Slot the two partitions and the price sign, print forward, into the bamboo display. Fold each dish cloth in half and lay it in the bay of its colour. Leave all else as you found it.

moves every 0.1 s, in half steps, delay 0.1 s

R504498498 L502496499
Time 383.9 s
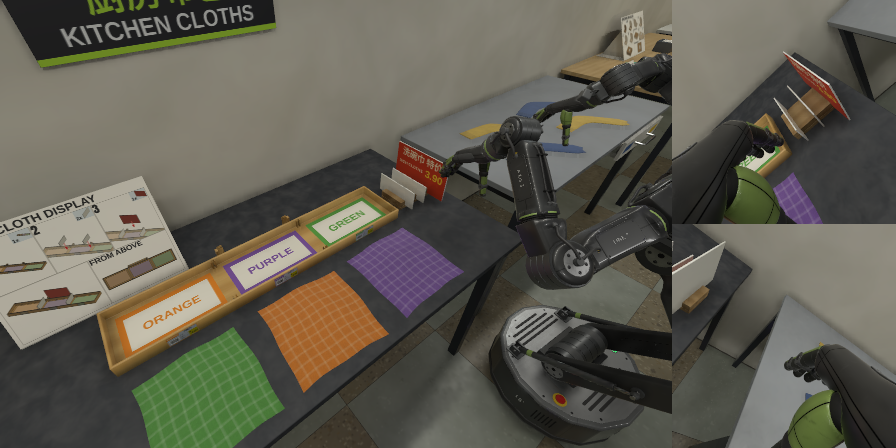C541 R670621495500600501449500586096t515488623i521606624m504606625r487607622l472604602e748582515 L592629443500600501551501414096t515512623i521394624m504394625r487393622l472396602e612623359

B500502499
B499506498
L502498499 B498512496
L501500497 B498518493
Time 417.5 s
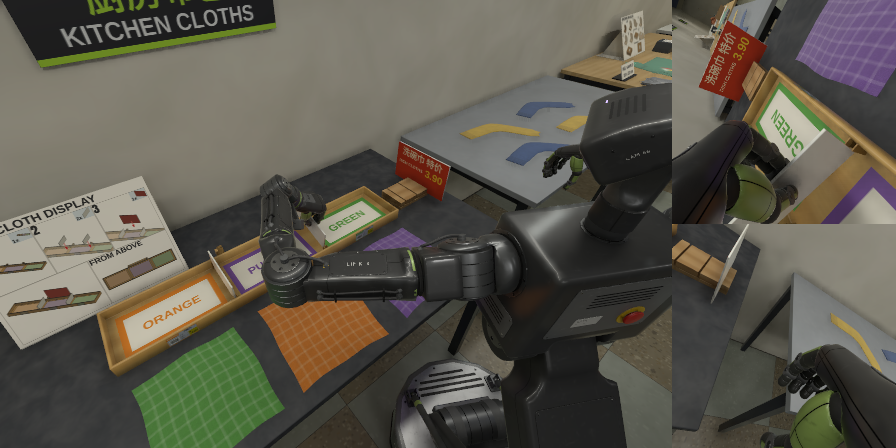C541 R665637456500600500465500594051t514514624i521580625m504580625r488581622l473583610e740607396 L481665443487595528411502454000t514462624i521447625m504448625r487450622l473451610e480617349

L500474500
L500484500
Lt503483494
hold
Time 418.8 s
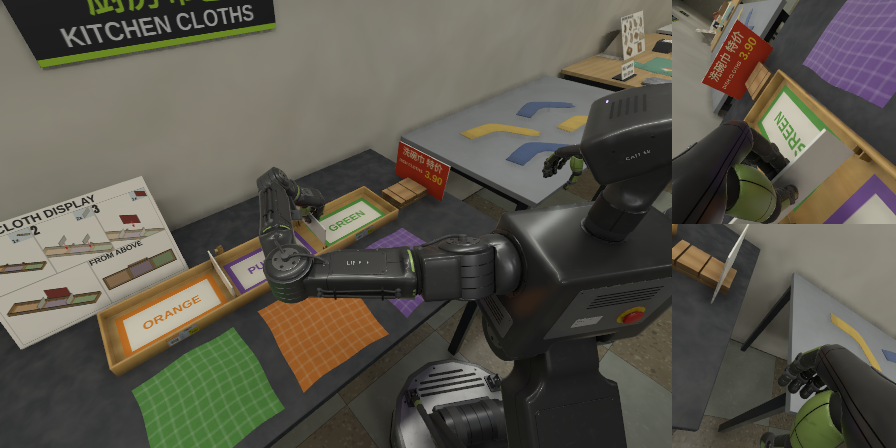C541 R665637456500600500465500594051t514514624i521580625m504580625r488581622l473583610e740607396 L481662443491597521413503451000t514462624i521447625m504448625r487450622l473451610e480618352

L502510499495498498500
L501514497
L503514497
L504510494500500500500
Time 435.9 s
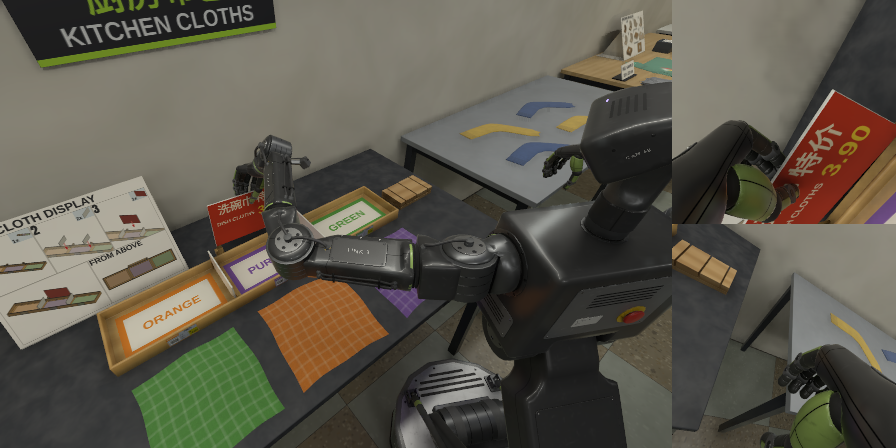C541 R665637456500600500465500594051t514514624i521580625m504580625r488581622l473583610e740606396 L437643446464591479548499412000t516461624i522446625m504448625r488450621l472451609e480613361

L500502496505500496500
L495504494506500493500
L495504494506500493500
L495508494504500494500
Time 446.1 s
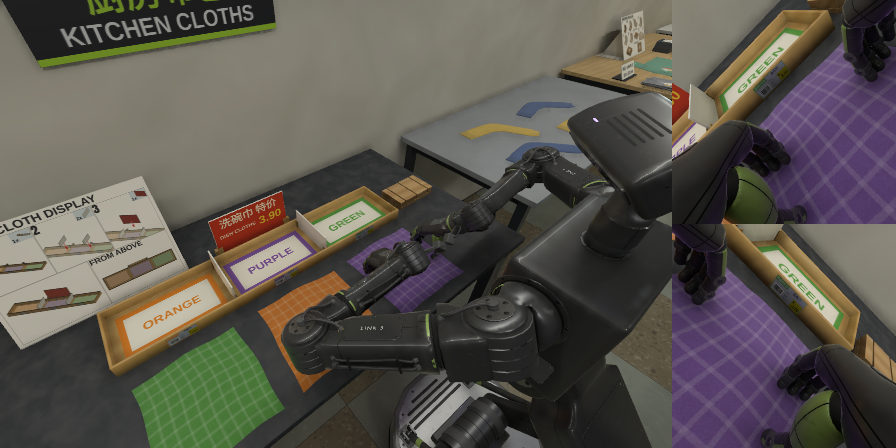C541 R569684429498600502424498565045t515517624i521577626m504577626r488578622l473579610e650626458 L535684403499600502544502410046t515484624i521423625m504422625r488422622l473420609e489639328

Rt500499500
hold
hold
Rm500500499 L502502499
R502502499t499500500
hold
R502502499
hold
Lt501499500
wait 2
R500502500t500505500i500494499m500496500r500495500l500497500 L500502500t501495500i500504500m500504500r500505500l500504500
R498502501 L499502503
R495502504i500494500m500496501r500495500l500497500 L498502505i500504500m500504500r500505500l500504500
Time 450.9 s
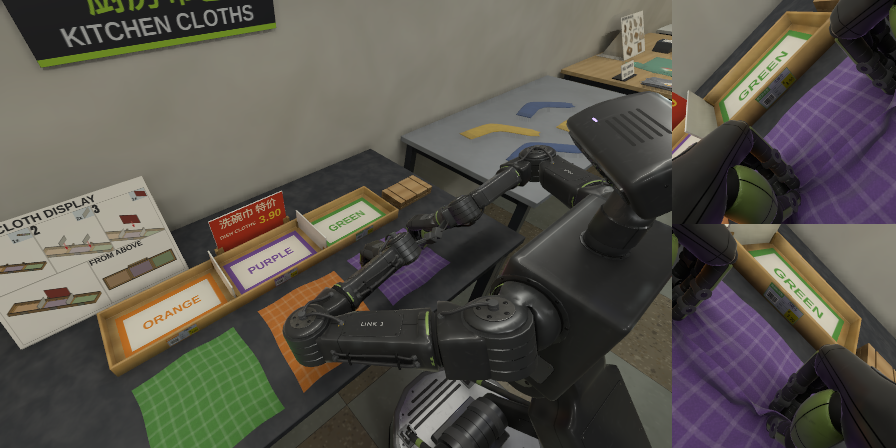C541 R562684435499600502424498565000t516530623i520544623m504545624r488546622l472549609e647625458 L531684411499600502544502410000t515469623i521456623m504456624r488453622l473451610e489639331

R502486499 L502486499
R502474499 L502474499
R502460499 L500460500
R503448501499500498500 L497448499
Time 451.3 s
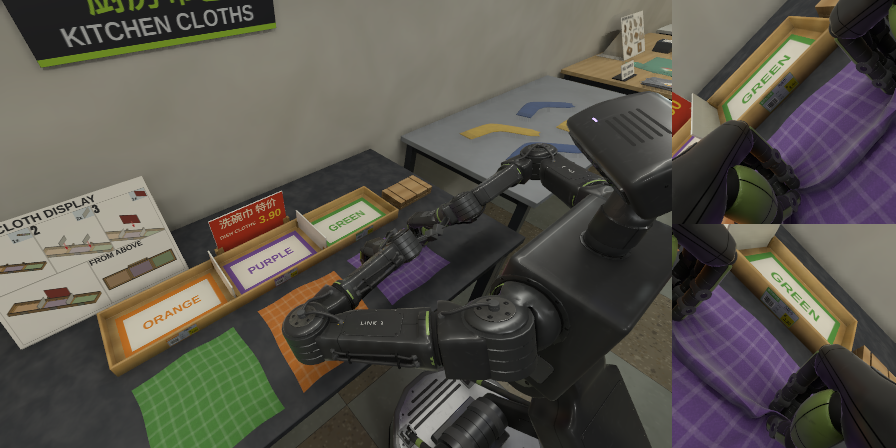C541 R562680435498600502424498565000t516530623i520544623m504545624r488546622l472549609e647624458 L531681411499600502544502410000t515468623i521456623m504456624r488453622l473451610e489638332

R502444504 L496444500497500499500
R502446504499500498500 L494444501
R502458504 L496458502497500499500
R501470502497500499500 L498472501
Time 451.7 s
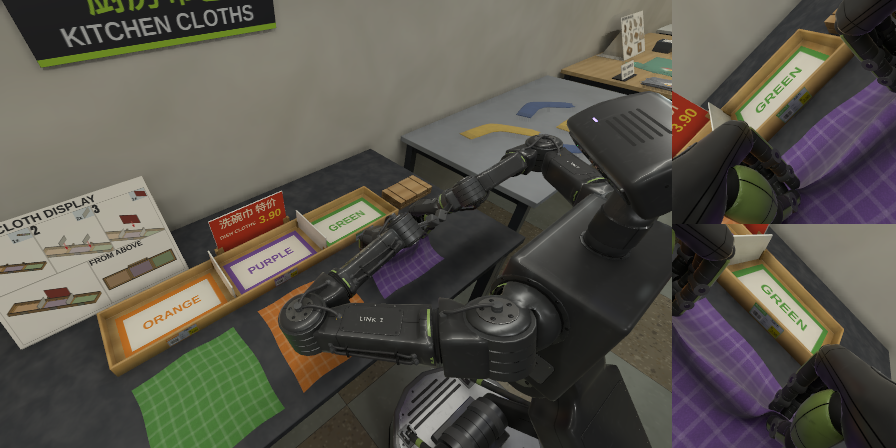C541 R562669436499600501424499566000t516530623i520544624m504545624r488546622l472549609e648617459 L530669411499600501544501410000t515468623i521455624m504456624r488453622l473451610e488632333

R501484502 L500484500e497486503
hold
hold
R501496497 L499496498
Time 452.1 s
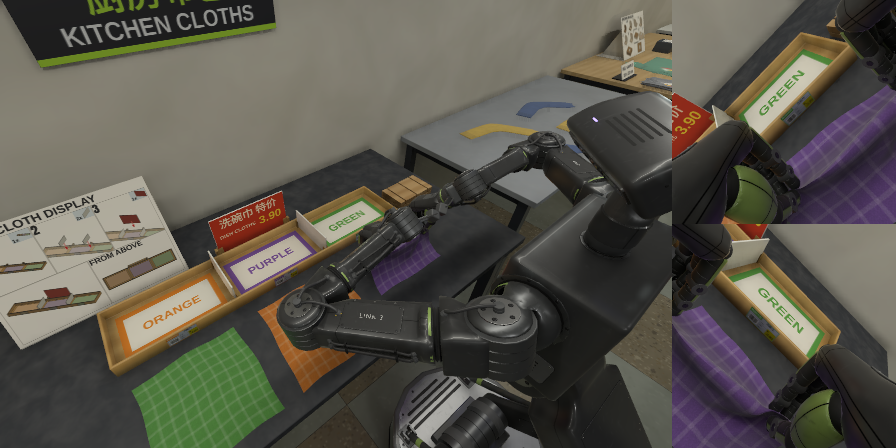C541 R562667436500600500424500566000t516530623i520544624m504545624r488546622l472549609e648615459 L530667411500600500544501410000t515468623i521455624m504456624r488453622l473451610e487630334

R501480497 L499480498
R498456501 L498456501
R492430510 L493430510
R484410523 L484412523
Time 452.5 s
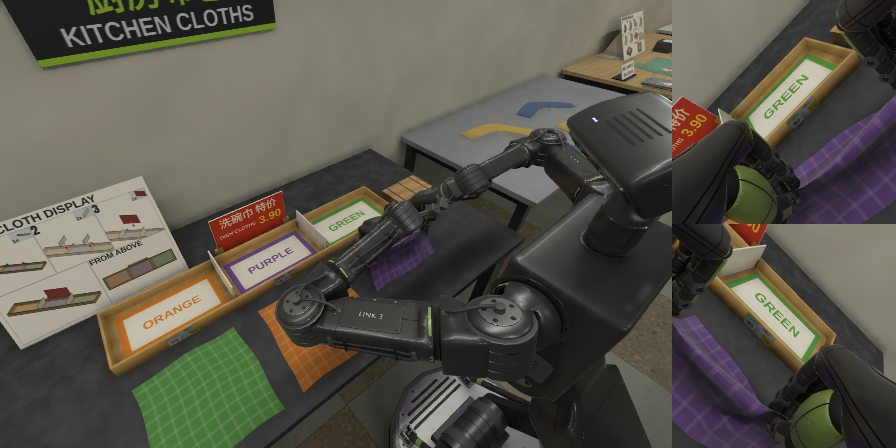C541 R562660436500600500424500566000t516530623i520544624m504545624r488546622l472549609e648613459 L529661411499600500544501410000t515468623i521455624m504456624r488453622l473451610e487628335

R472408535 L473410537
R464420545 L466420545499500498500
R467440542 L468440539
R476462529 L476462529e505474515
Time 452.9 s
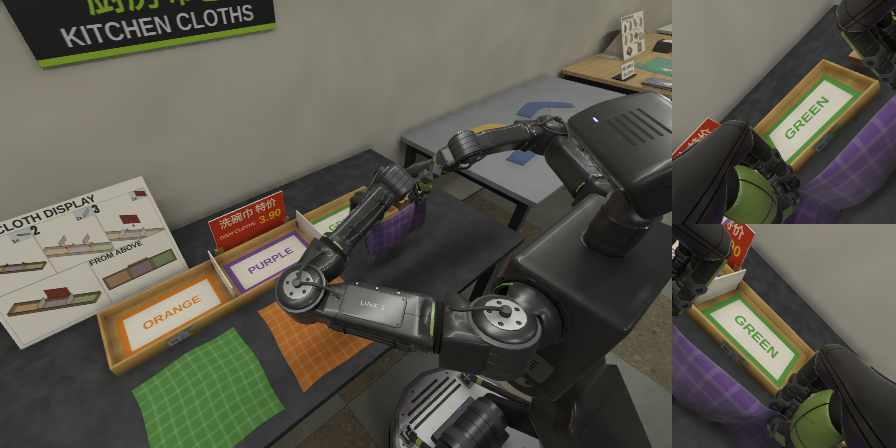C541 R555643445500600500425500566000t516530623i520545624m504545624r488546622l472549609e646604459 L523643420500600500544500410000t515468623i521455624m504456624r488453622l473451610e487619340

R489480514 L489480514
L497492503
hold
hold
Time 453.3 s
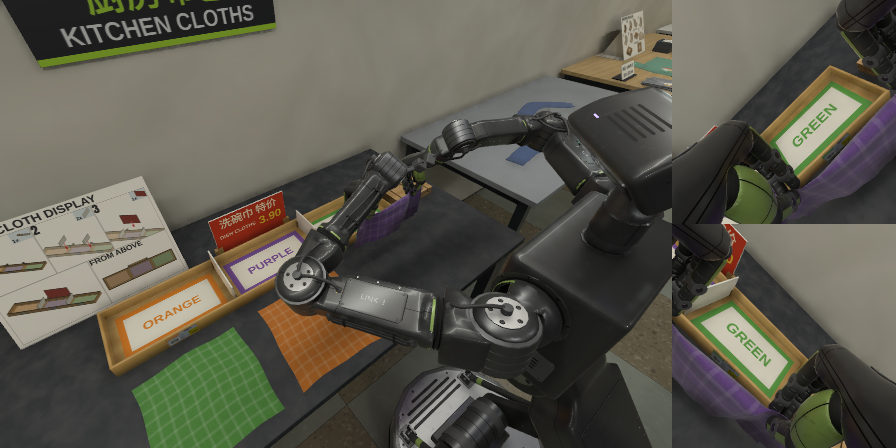C541 R553639448500600500424500565000t516530623i520545624m504545624r488546622l472549609e644601459 L521639423500600500544500410000t515468623i521455624m504456624r488453622l473451610e488615342

hold
L502498499
hold
hold
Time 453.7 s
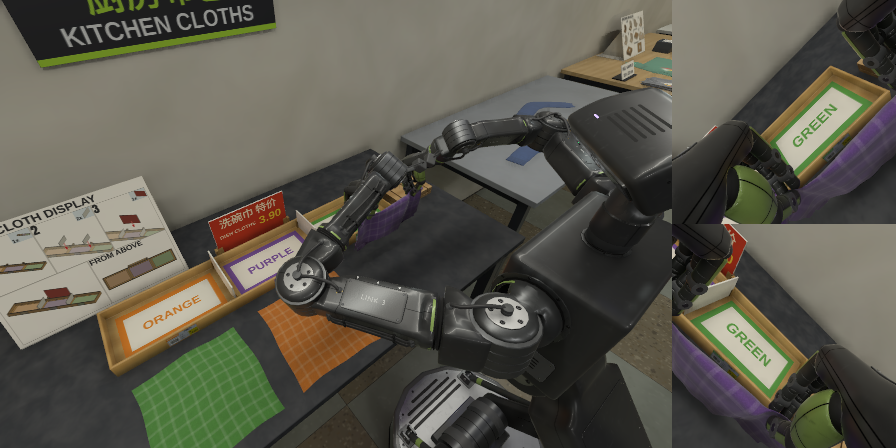C541 R553639448500600500424500566000t516530623i520545624m504545624r488546622l472549609e644601459 L521639423500600500544500410000t515468623i521455624m504456624r488453622l473451610e488615342

hold
hold
hold
hold
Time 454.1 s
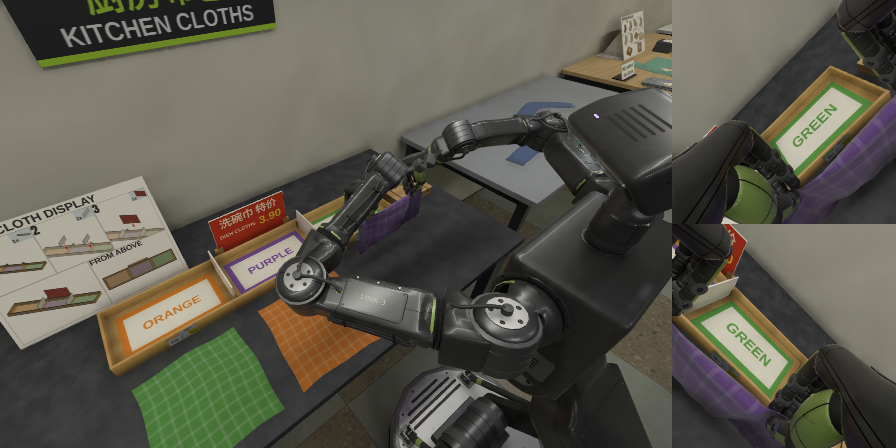C541 R553639448500600500424500566000t516530623i520545624m504545624r488546622l472549609e644601459 L521639423500600500544500410000t515468623i521455624m504456624r488453622l473451610e488615342

hold
hold
hold
hold
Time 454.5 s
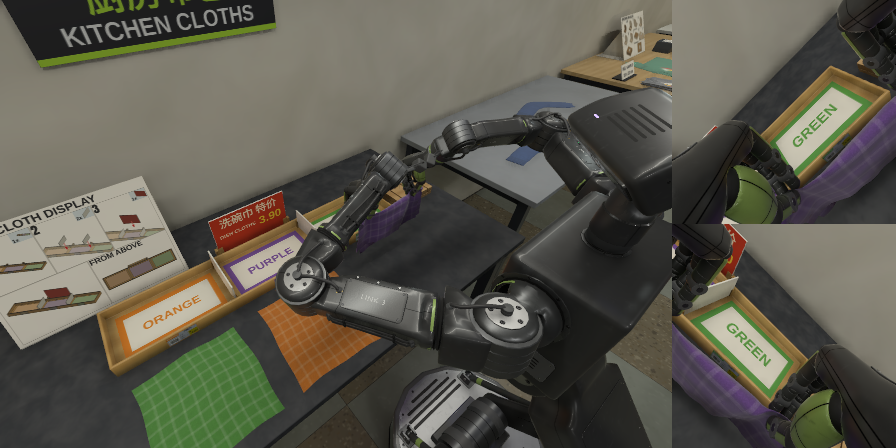C541 R553639448500600500425500566000t516530623i520545624m504545624r488546622l472549609e644601459 L521639423500600500544500410000t515468623i521455624m504456624r488453622l473451610e488615342

hold
hold
hold
hold
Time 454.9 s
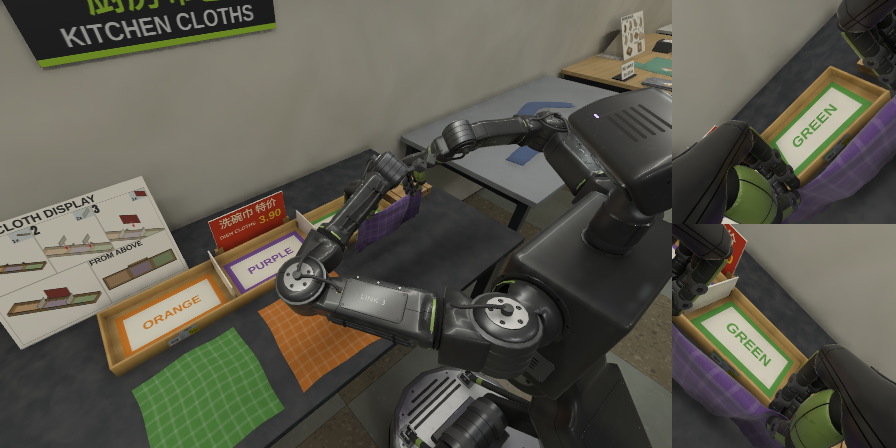C541 R553639448500600500425500566000t516530623i520545624m504545624r488546622l472549609e644601459 L521639423500600500544500410000t515468623i521455624m504456624r488453622l473451610e488615342

hold
hold
hold
hold
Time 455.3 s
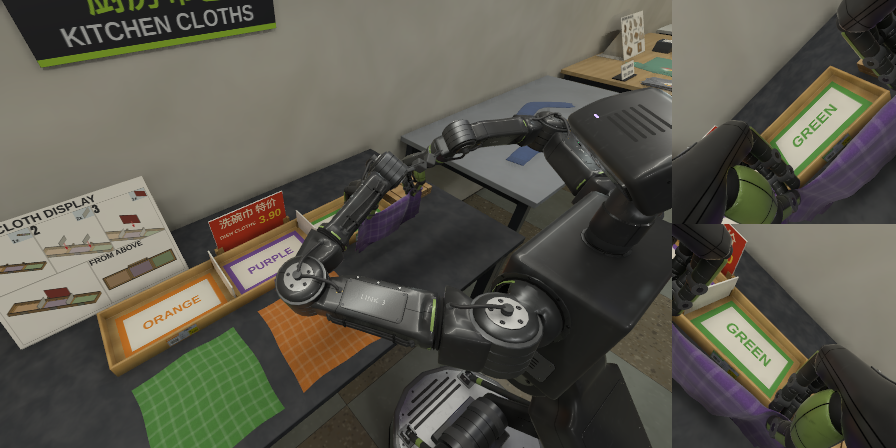C541 R553639448500600500425500566000t516530623i520545624m504545624r488546622l472549609e644601459 L521639423500600500544500410000t515468623i521455624m504456624r488453622l473451610e488615342

B500502500
B500508500
B500518501
B499529502
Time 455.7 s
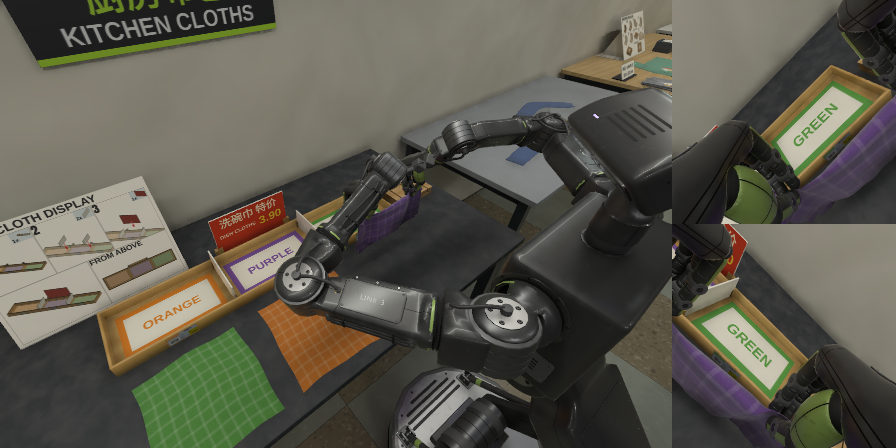C541 R552639447500600499425500566000t516530623i520545624m504545624r488546622l472549609e643601458 L520639422500600500544500410000t515468623i521455624m504456624r488453622l473451610e487615341

B499539502
B499547502
R498496496502500499500 B498553503
B498558503
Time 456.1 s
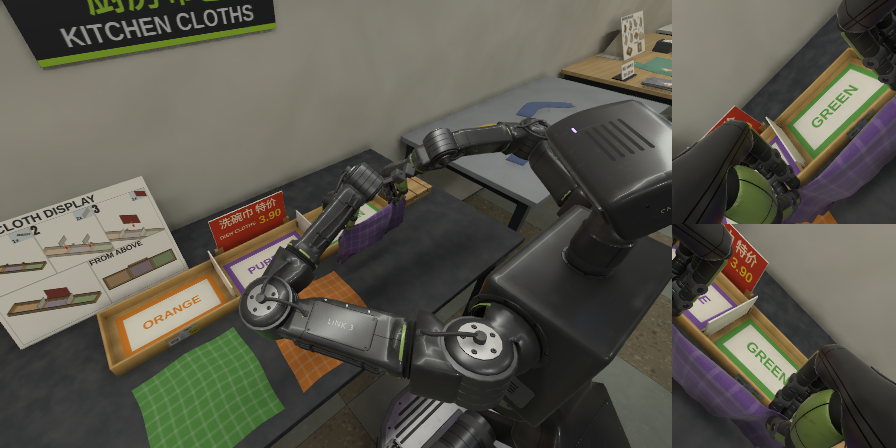C541 R536639435500600500424500565000t516530623i520545624m504545624r488546622l472549609e629601448 L504639410500600500545500411000t515468623i521455624m504456624r488453622l473451610e474615330

B498562503
B498563503
B498562503
B499559503
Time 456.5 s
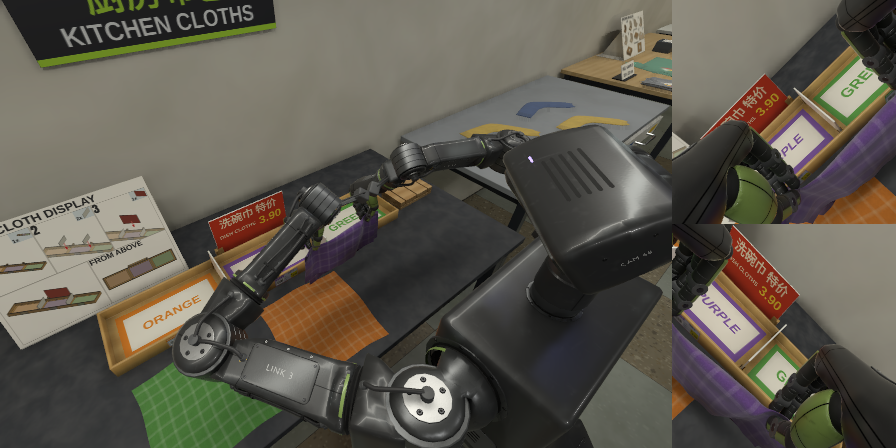C541 R515639418500600500423500564000t516530623i520545624m504545624r488546622l472549609e608601432 L483639392500600500546500411000t515468623i521455624m504456624r488453622l473451610e454615313

B499555503
B499548502
B499540502
B499531502
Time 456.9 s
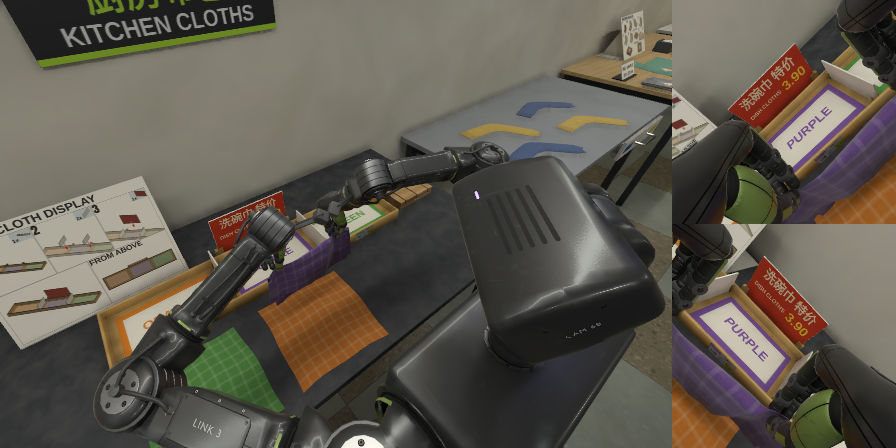C541 R496639402500600500423500564000t516530623i520545624m504545624r488546622l472549609e589601417 L464640377501600500546500411000t515468623i521455624m504456624r488453622l473451610e435615297

B499521501
B500510500
hold
hold
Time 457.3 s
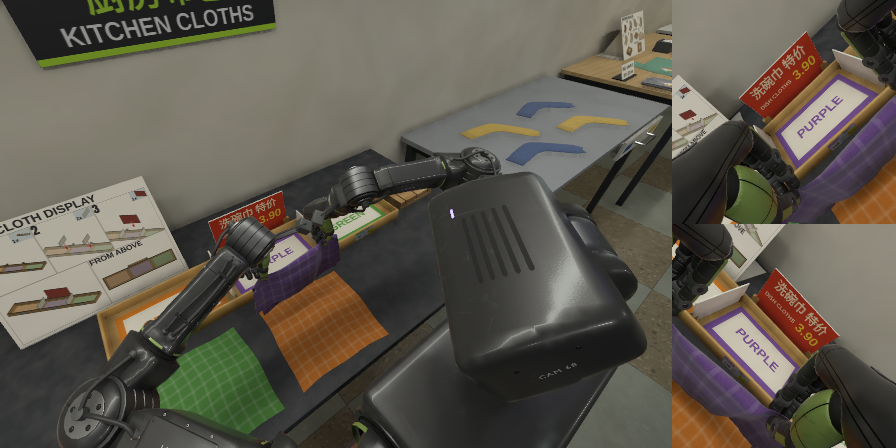C541 R490639397500600500423500563000t516530623i520545624m504545624r488546622l472549609e581601411 L458639372500600500547500412000t515468623i521455624m504456624r488453622l473451610e428615291

hold
hold
hold
hold
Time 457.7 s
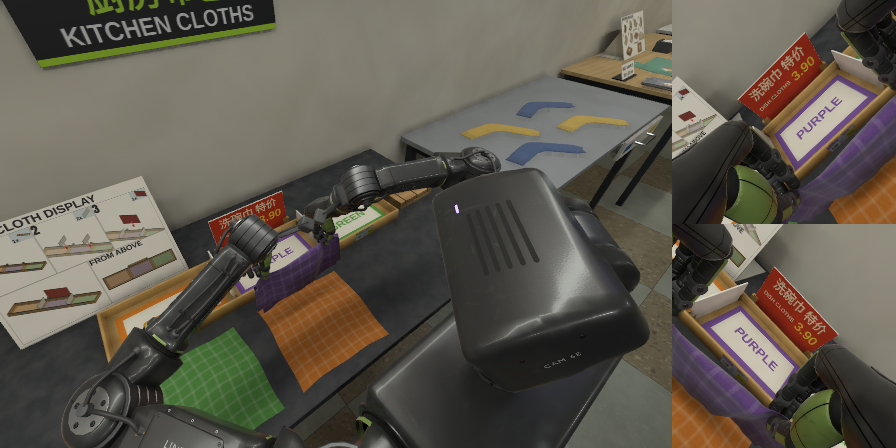C541 R490639398500600500423500564000t516530623i520545624m504545624r488546622l472549609e581601411 L459639372500600500547500412000t515468623i521455624m504456624r488453622l473451610e428615290

hold
hold
hold
hold
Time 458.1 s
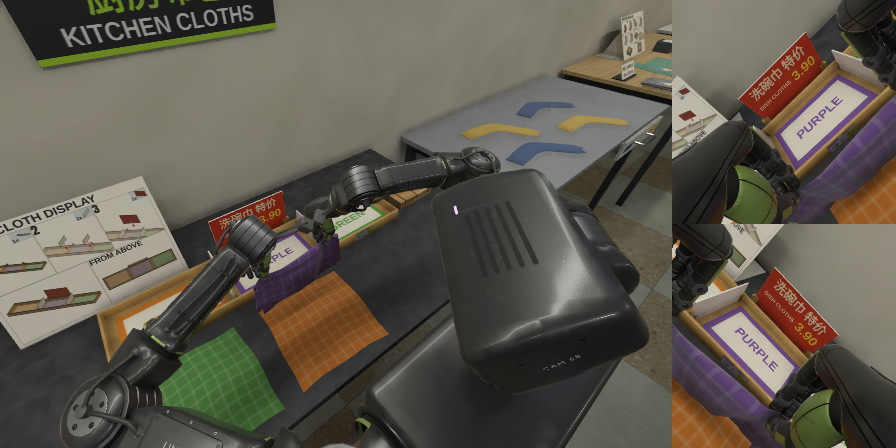C541 R490639398500600500423500563000t516530623i520545624m504545624r488546622l472549609e581601411 L459639372500600500547500412000t515468623i521455624m504456624r488453622l473451610e428615290

hold
R492504512 L492504512
R484512527 L482512528
R475520540 L473520541500502500500
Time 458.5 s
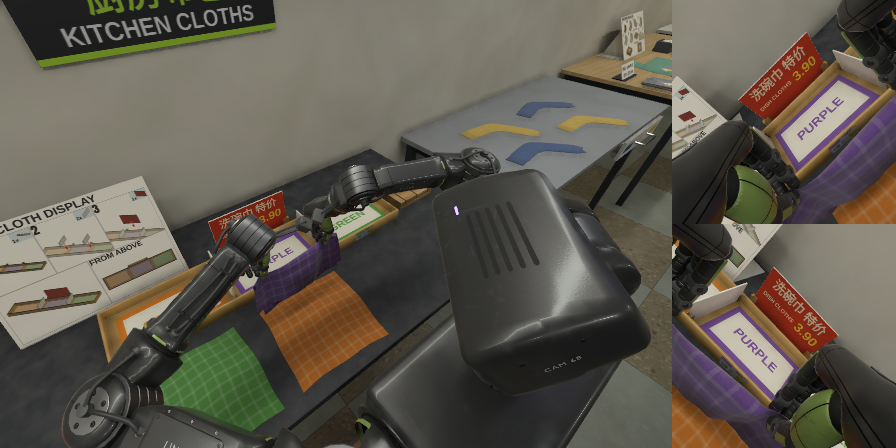C541 R489640400500600500423500564000t516530623i520545624m504545624r488546622l472549609e580601411 L457640374500600500547500412000t515468623i521455624m504456624r488453622l473451610e428616291

R468524550500502500500 L468524550
R466524551 L467526553
R466524551501502502500 L465524554501502502500
R469524552 L465524552
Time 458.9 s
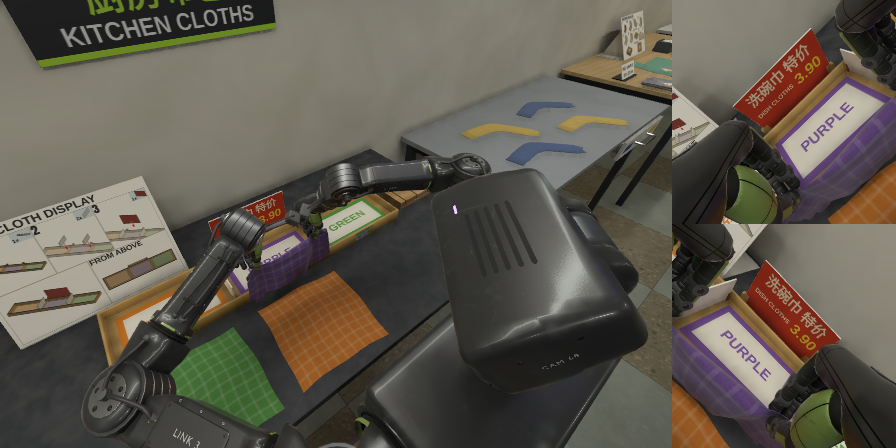C541 R482646411501600500423501564000t516530623i520544624m504545624r488546622l472549609e577604411 L450646385500600500546500411000t515468623i521455624m504456624r488453622l473451610e430618295

R469526552 L466524551
R466524551501502502500 L467526553
R466526551 L467526553503502501500
R469530547503502503500 L466530546e517508527
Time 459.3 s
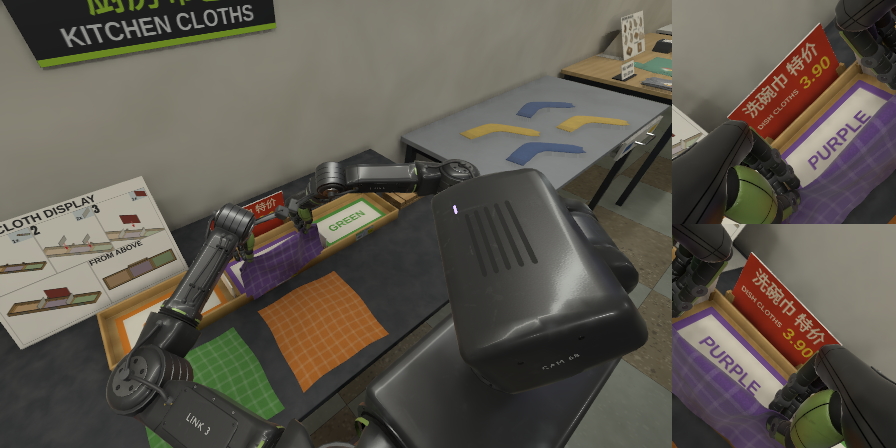C541 R475651422500600500424500565000t516530623i520544624m504545624r488546622l472549609e571608410 L442652397500600500545500411000t515468623i521455624m504456624r488453622l473451610e433620302

R471532542504500505500 L468534541503500503500e516508526
R471534538506500504500 L471536538507500506500e515510522
R472538535507500506500 L475538536507500506500e517516523
R474538530507500506500 L475538531507500506500
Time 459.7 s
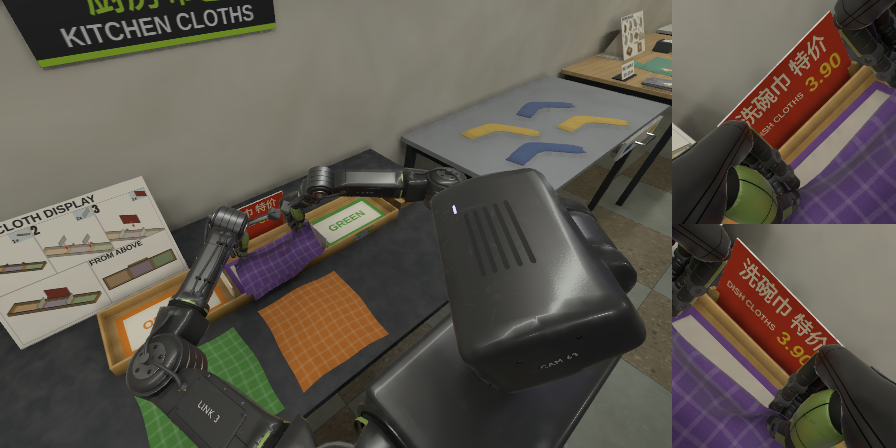C541 R468659432498600503424497565000t516530623i520545624m504545624r488546622l472549609e565612408 L435659407498600502544503410000t515468623i521455624m504456624r488453622l473451610e437622307

R479540530507500506500 L479542530507500506500
R480540527507500506500 L479542525507500506500
R482542524507502506500 L482544524507500506500
R485542520507502506500 L485542520507500506500
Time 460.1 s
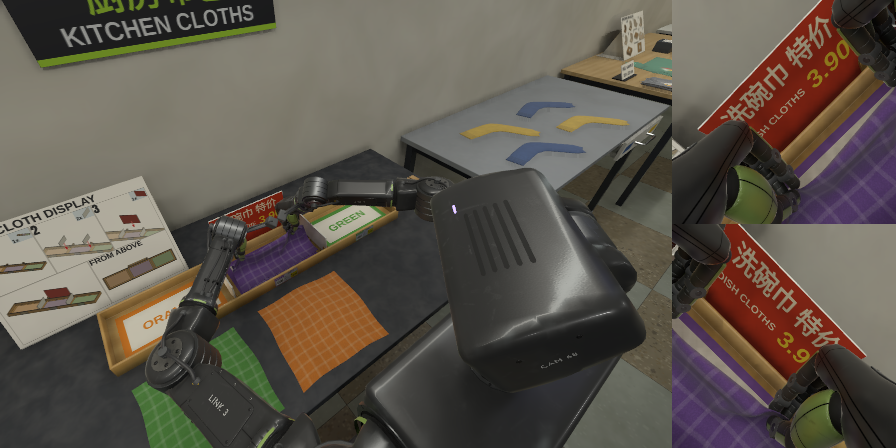C541 R462669439495600507424491565000t516530623i520545624m504545624r488546622l472549609e560617406 L430669414494600507544509410000t515468623i521455624m504456624r488453622l473451610e440626311

R486542517507500506500 L488542517506500504500
R489538514504500505500 L488536512506500504500
R492530510504500505500 L492532510506500504500
R495516504 L495516504
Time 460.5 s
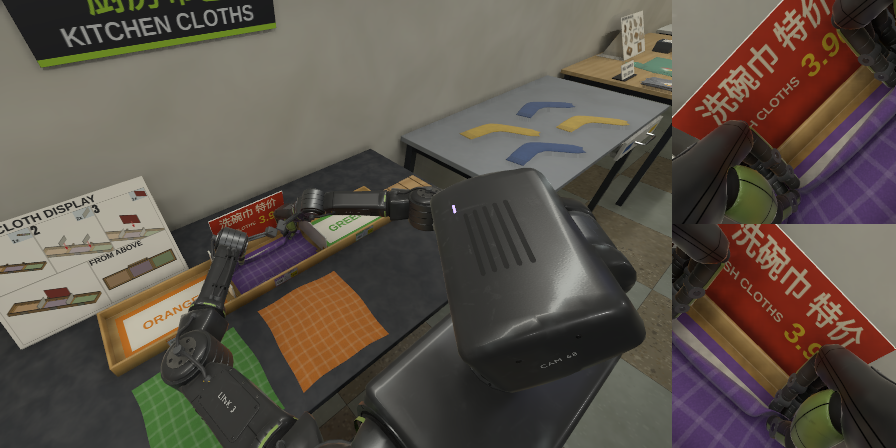C541 R459678443492599511425487565000t516530623i520545624m504545624r488546622l472549609e557622404 L427678418492599511543514411000t515468623i521455624m504456624r488453622l473451610e444631314

hold
hold
hold
R502498499
hold
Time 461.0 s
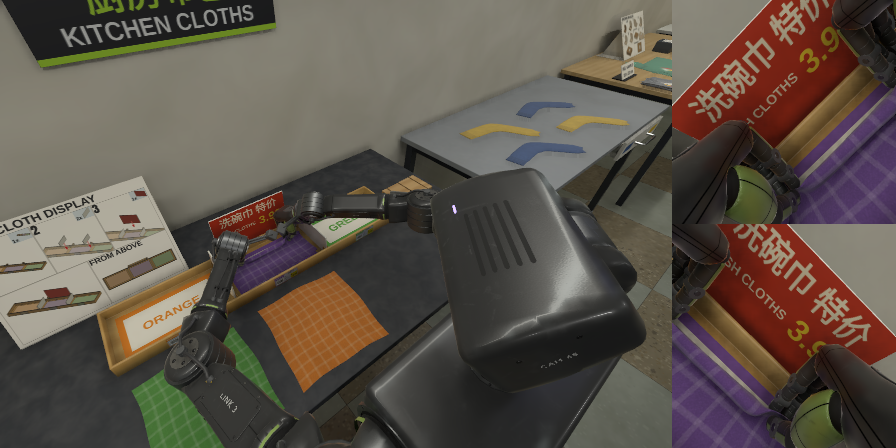C541 R459679443491599512425485565000t516530623i520545624m504545624r488546622l472549609e556624404 L426679419491599512543515411000t515468623i521455624m504456624r488453622l473451610e444632314

Rt500506499i500499500m500501500r500503500l499502501 Lt501496499i499501500m500497501r499497500l499498500
Rt500498500i501512503m500514502r499512501l497511502 Lt500503501i500488503m499485503r499492500l497487501
Rt499489501i501525503m500527502r498529502l499523501 Lt500512501i500474502m499471503r499476501l499475501
Rt499485501i500528501m500528500r499530501l501524500 Lt500516501i500469502m500470502r499474500l501474500
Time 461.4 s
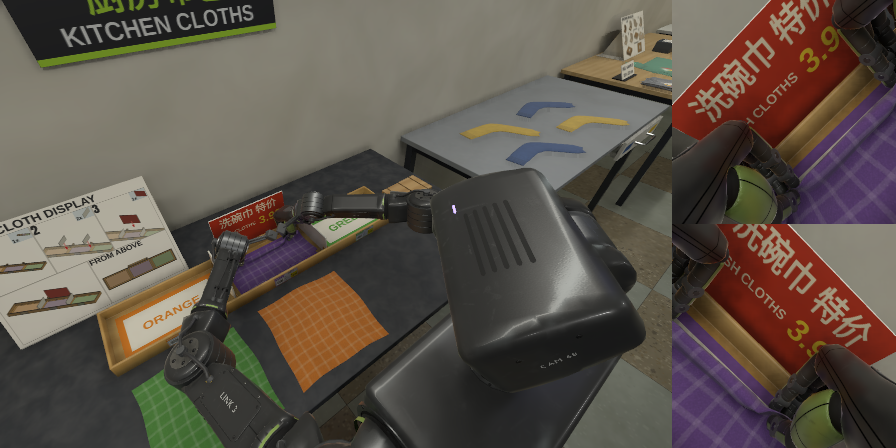C541 R459679444491599512425485565002t516531623i521547624m504549625r487550622l471553610e556624404 L426679419491599512543515411001t515468623i521453625m504451625r487450622l471447610e444632314

Ri500521499r501518499 L502498499i500480500m501483499r501483499
Ri500512498m500514500r501509498l501509499 L500498500i500491499m501487499r501493499l501492498
Rm500509500r501504498l501505499 Lm500489499r501495500
Ri500502500m500507501r501504499 Lm500487500r500495500
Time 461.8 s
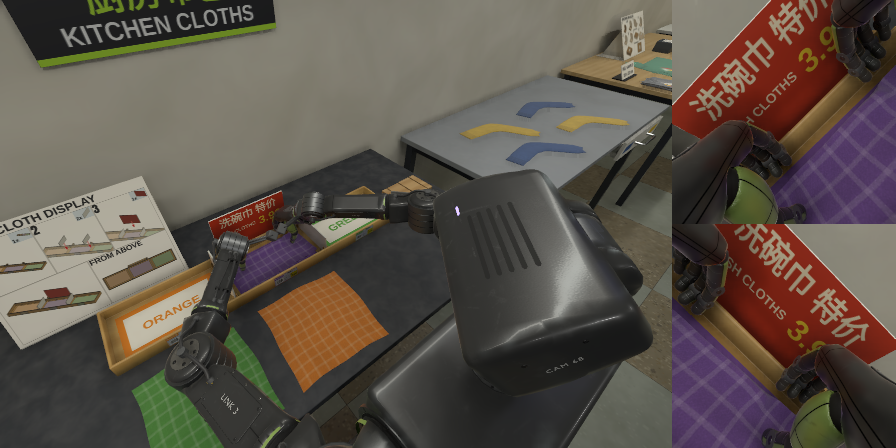C541 R459679443491599512425485565042t515517624i521575626m504573624r487575622l472577610e556624404 L427679418491599512543515411040t515483624i521424626m504431624r487426621l472422610e445632314

Rm500508501r501504499 Lm500486502r500495500
Rm501507502r500503500 Lm499486502r500496500
Lm499486502
Lr500499500
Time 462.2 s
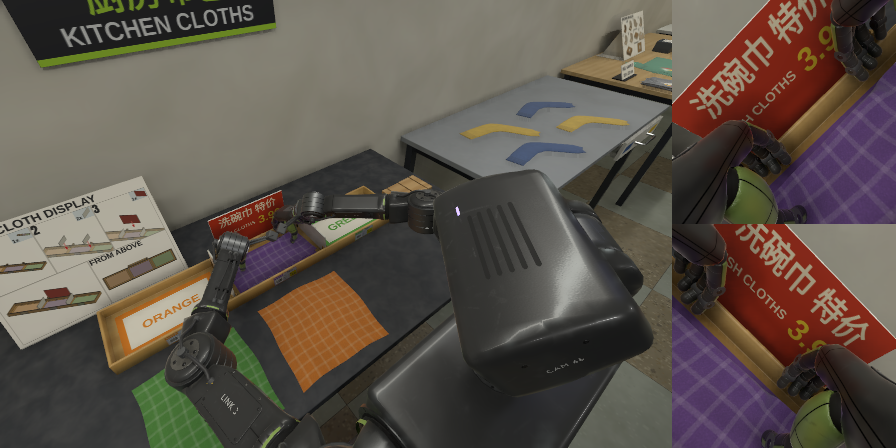C541 R459679443490599512425485565046t515516624i521577626m504577624r488579621l472580609e556624403 L427679418491599512543515411044t515484624i521423625m504427624r487422621l472420609e445633314

Lm499487502r500501500
Rm500504501r500499501 Lr500502500
R501492497r500498501 L500488500m500487502
R505474496497500499500m499504501 L499470498497500499500
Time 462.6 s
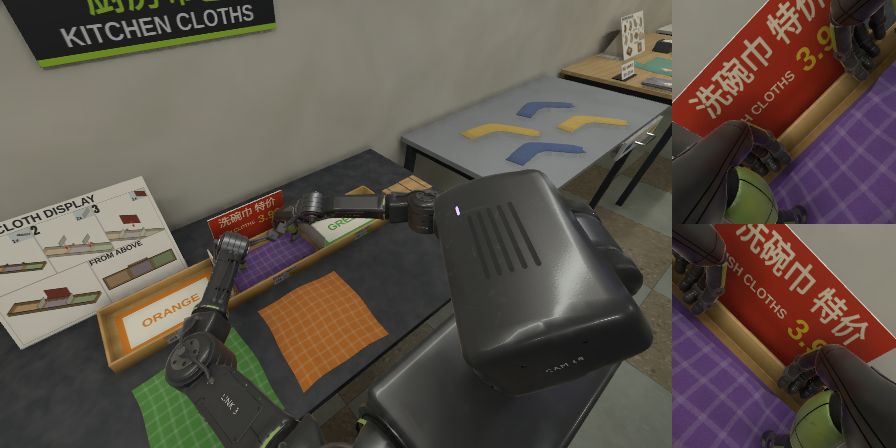C541 R459679443490599512425485565047t515516624i521577626m505578625r488580621l472580609e556624403 L427679418491599512543515411045t515484624i521423625m504424625r487421621l472420609e445633314

R513454490497500497500m499502501 L504448489497500497500
R525438477496500495500m500497500 L516438473494500496500m500498500
R537440456493500494500m500496499 L531436453494500496500m500507499e469472470
R551450434493500494500m500496499 L548448433493500494500m500510499e465480457
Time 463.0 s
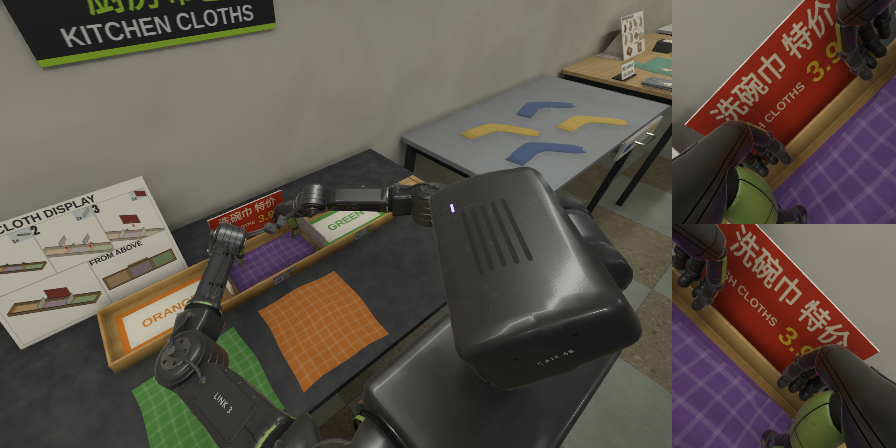C541 R460673442492599510425487565048t515516624i521577626m504582626r488578622l472580609e559619406 L427673417492599510544513411051t515484624i521423625m504412626r488422621l472420609e442629312

R562462420492500493500 L560460421492500493500m500508499e466488452
R565468417490500493500 L563468418492500493500e472494454
R565476417490500493500 L564476420490500493500e476492458
R567486416492500493500 L564484420490502493500
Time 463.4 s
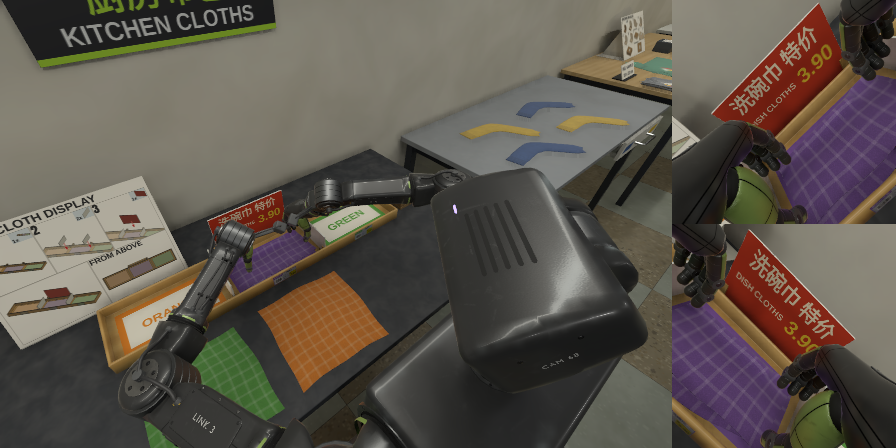C541 R473662426496600505425494566046t515516624i521577626m504577625r488578622l472580609e571614410 L440662400496600505544506410046t515484624i521423625m504422625r488422621l472420609e434626301

R566494414493502494500 L566492419
R566504414496504495500 L563504418497504497500
R568516413497504497500 L564514420497504497500
R569522415497504499500 L563520422497504497500
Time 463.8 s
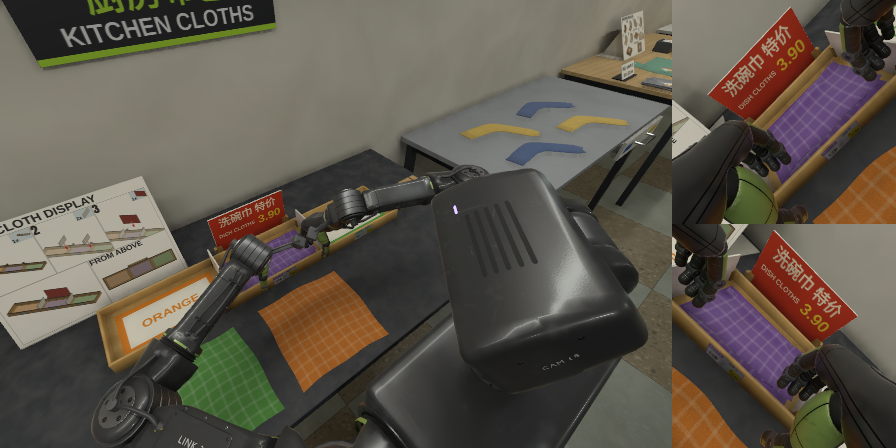C541 R488661408499600501426499567046t515516624i521577626m504577625r488578622l472580609e581612412 L453661382499600501543502410046t515484624i521423625m504422625r487422621l472420609e430626292

R566524419499504498500 L562522425499506498500
R564524420499504498500 L560522426e494510468
R557522427499504498500 L553520434499504498500e497508475
R543516445499504498500 L541516450497504499500
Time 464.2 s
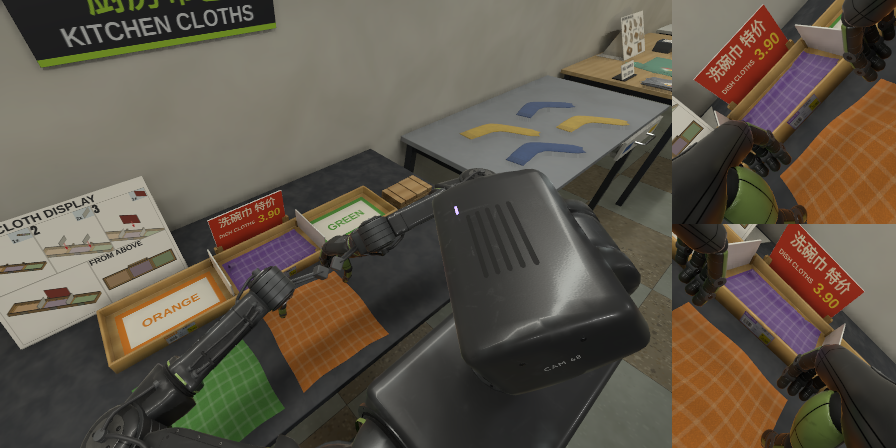C541 R502666390499600501428499569046t515516624i521577626m504577625r488578622l472580609e587615412 L467666366500600501540501408046t515484624i521423625m504422625r487422621l472420609e428630284

R524510467 L524510471
R511504486 L509504487
hold
L502498499
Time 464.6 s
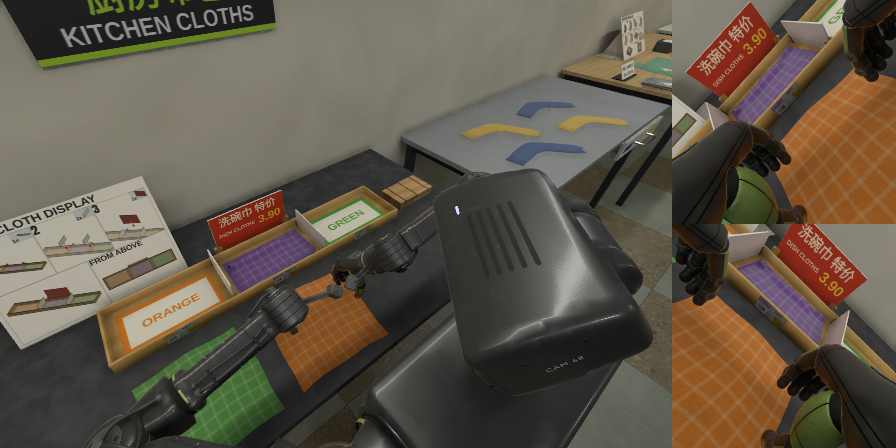C541 R508668382500600500429499570046t515516624i521577626m504577625r488578622l472580609e587617412 L472668359500600500538500408046t515484624i521423625m504422625r487422621l472420609e428631281

hold
R501508497 L502508499
R500526496 L503526497503500501500
R500544496501500502500 L502544495
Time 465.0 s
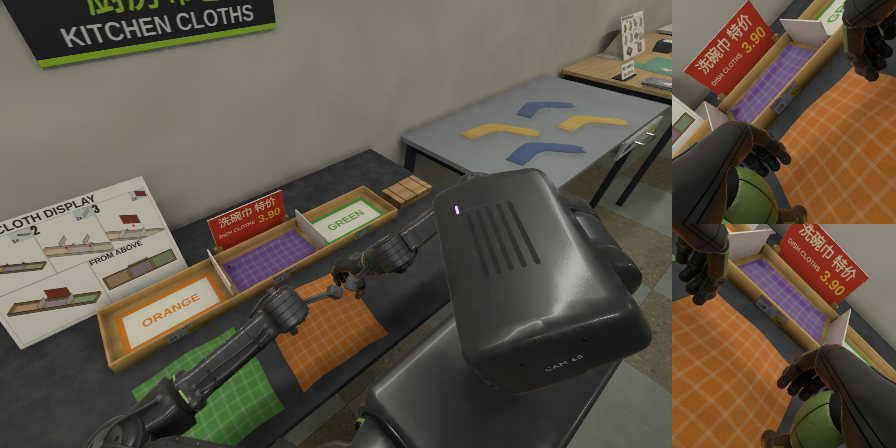C541 R508670382500600500429500570046t515516624i521577626m504577625r488578622l472580609e587618412 L472670359500600500538500408046t515484624i521423625m504422625r487422621l472420609e428632281

R502556495 L501554493503500501500
R504558494501500502500 L501556493
R502552495 L502550495503500501500
R501534497503500501500 L503534497
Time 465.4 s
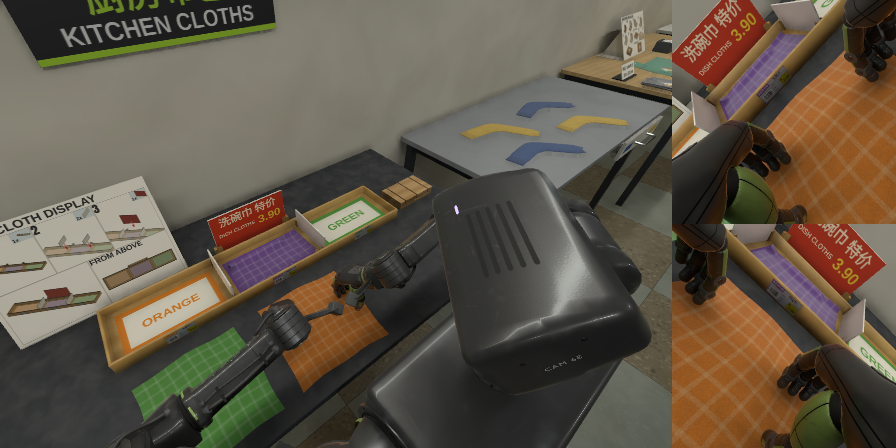C541 R508682381499600501429499570046t515516624i521577626m504577625r488578622l472580609e587624411 L472682358499600501538501407046t515484624i521423625m504422625r487422621l472420609e430638278

R501514497
L501502497
Rt501501501
Lt500500501
hold
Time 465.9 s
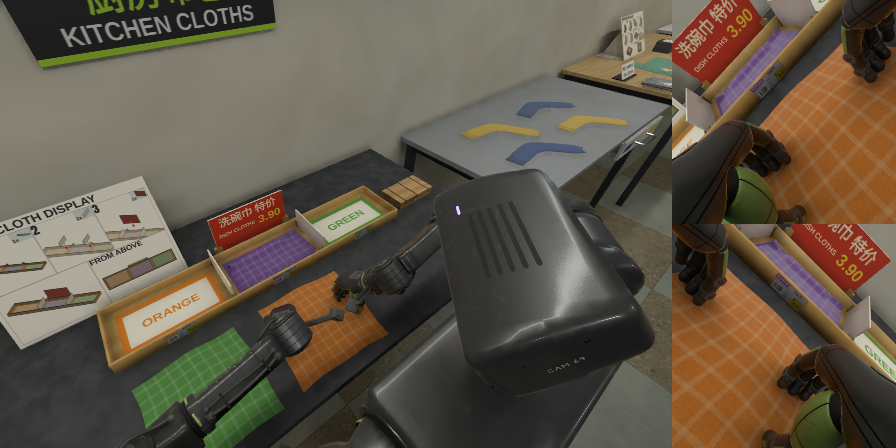C541 R508684381499600502429498570046t514516624i521577626m504577625r488578622l472580609e587627410 L473684358499600502538502407046t515484624i521423625m504422625r487422621l472420609e430640277

Rt502501500
hold
hold
Lt501500500
R502502499
hold
Rt502501500
hold
Rt503501500
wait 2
R500502500t501505500i500494500m500495500r500495500l500496500 L500504500t500495500i500505500m500505500r500505500l500507500
R498502501 L499504503
R495502504i500494500m500495500r500494500l500496500 L497502503i500505500m500505500r500505500l500506500
